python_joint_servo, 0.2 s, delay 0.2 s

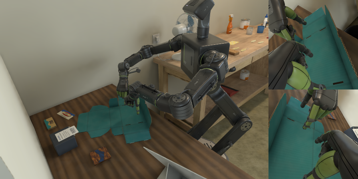R joints 67 38 -75 91 90 -55 -30, 500 -71 88, 0 4 -100, 27 96 4, 69, tips 15 -11 123, 15 104 124, 6 44 74, -10 40 66, -21 39 60. L joints 73 40 -85 101 85 -52 -17, 459 63 89, 0 3 -100, -26 96 3, 51, tips 15 -1 124, 15 -92 125, 6 -44 74, -10 -40 66, -22 -39 59. Torso joints 407. Base. Camera 520 1039 778, -6 -87 -49, -99 12 -10
right.servo_j([1.164, 0.659, -1.316, 1.588, 1.577, -0.958, -0.516])
right.gripper.move(0.069)
right.move_thumb(0.015, -0.011, 0.123)
right.move_index(0.015, 0.104, 0.124)
right.move_middle(0.006, 0.044, 0.074)
right.move_ring(-0.010, 0.040, 0.066)
right.move_little(-0.021, 0.039, 0.060)
left.servo_j([1.275, 0.699, -1.490, 1.770, 1.489, -0.912, -0.302])
left.gripper.move(0.051)
left.move_thumb(0.015, -0.001, 0.124)
left.move_index(0.015, -0.092, 0.125)
left.move_middle(0.006, -0.044, 0.074)
left.move_ring(-0.010, -0.040, 0.066)
left.move_little(-0.022, -0.039, 0.059)
torso.move(0.407)
base.move(0.000, 0.000, 0.000)

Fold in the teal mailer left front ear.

right.servo_j([1.181, 0.628, -1.357, 1.638, 1.485, -0.969, -0.384])
right.move_thumb(0.015, -0.011, 0.124)
right.move_index(0.015, 0.103, 0.124)
right.move_middle(0.006, 0.044, 0.075)
right.move_ring(-0.010, 0.040, 0.067)
left.servo_j([1.287, 0.788, -1.477, 1.882, 1.486, -0.927, -0.268])
left.move_middle(0.006, -0.044, 0.075)
left.move_ring(-0.010, -0.041, 0.066)
left.move_little(-0.021, -0.039, 0.059)
